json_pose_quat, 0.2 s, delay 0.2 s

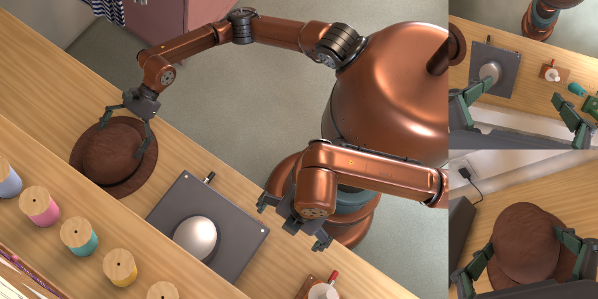R 554 -650 64, 81 -2 -59, -3 -100 0, 136. L 576 -82 431, 0 0 -100, 0 100 0, 138. Camera 969 -114 1650, -35 -15 -92, -58 81 9
{"right": {"position": [0.554, -0.650, 0.064], "rotation": [0.005, 0.890, -0.012, 0.455], "gripper": 0.136}, "left": {"position": [0.576, -0.082, 0.431], "rotation": [0.000, 0.000, -1.000, 0.000], "gripper": 0.138}}

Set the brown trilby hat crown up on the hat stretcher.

{"right": {"position": [0.554, -0.649, 0.063], "gripper": 0.123}}
